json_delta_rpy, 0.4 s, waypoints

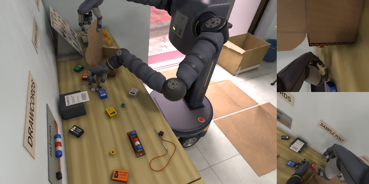R 588 86 300, 0 0 -100, 100 0 0, 21, tips 15 22 124, 15 72 125, 6 44 75, -10 40 66, -21 39 59. L 628 125 16, 50 50 -71, -71 71 0, 12, tips 15 -28 125, 15 -68 125, 6 -43 74, -10 -40 66, -22 -39 59. Base. Camera 625 849 628, -23 -70 -68, -95 30 1

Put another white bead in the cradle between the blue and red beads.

{"right": {"position": {"x": -0.1, "y": 0.1, "z": 0.1}, "grip": 0.22, "thumb": {"thumb_x": 0.1, "thumb_y": -0.2, "thumb_z": 0.0}, "index": {"index_x": -0.1, "index_y": 0.1, "index_z": 0.0}, "middle": {"middle_x": 0.0, "middle_y": 0.0, "middle_z": 0.1}, "ring": {"ring_x": -0.2, "ring_y": 0.0, "ring_z": -0.5}, "little": {"little_x": 0.3, "little_y": 0.0, "little_z": -0.2}}, "left": {"position": {"x": -0.7, "y": 0.6, "z": -3.3}, "grip": 0.02, "thumb": {"thumb_x": -0.1, "thumb_y": -8.0, "thumb_z": 0.0}, "index": {"index_x": 0.1, "index_y": 6.4, "index_z": 0.1}, "middle": {"middle_x": -0.1, "middle_y": -0.2, "middle_z": 0.3}, "ring": {"ring_x": 0.0, "ring_y": 0.1, "ring_z": 0.0}, "little": {"little_x": 0.9, "little_y": 0.2, "little_z": 0.5}}}
